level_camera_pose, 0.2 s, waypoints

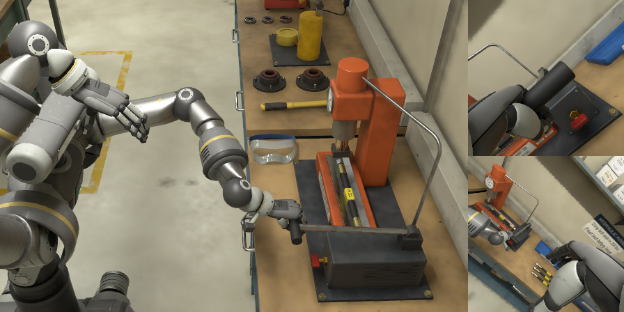R -212 551 748, 0 100 0, 100 0 2, 81, tips 13 -10 103, 18 89 104, 3 90 105, -11 90 102, -24 88 86. L 156 1006 926, 34 94 1, -94 34 -2, 0, tips 13 -43 101, 17 -48 104, 4 -40 104, -10 -41 101, -23 -43 92. Camera 1146, 0 63 78, 100 1 0
R447638437500600500600500502081t500500500i500500500m500500500r500500500l500500500 L539752481534594501406534498000t500500500i500500500m500500500r500500500l500500500

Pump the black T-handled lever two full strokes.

L539754481534594501406534498000t501491495i500509497m500502499r499500500
